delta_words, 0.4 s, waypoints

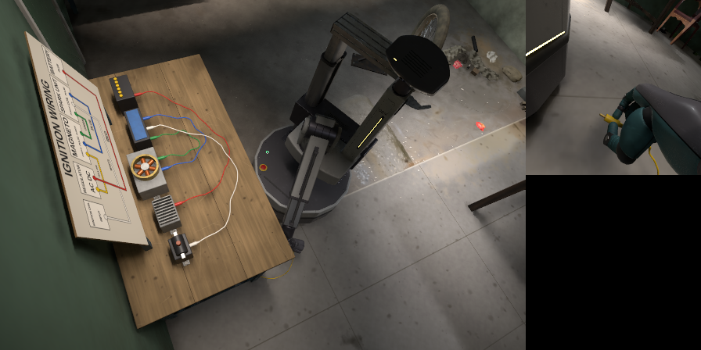R 452 1894 414, -4 98 18, 98 7 -17, 0, tips 17 38 104, 19 57 103, 7 32 70, -8 29 64, -17 31 56. Base. Camera 2019, 13 91 40, 99 -14 0

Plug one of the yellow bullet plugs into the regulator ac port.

R up 42 away 1t503514490i503489493m500500500r499500498l501500501 B500500500
